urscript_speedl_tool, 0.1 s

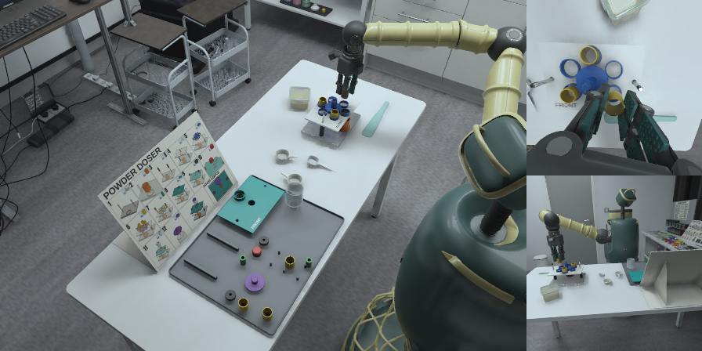R 299 1027 1346, -1 100 0, 74 1 68, 25. Base. Camera 1185, -1 75 67, 100 1 0

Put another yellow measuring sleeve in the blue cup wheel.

speedl(in_tool([-0.009, 0.000, 0.074, 0.00, 0.00, 0.00]), a=5)
rq_move(219)
set_base([0.000, 0.000, 0.00])
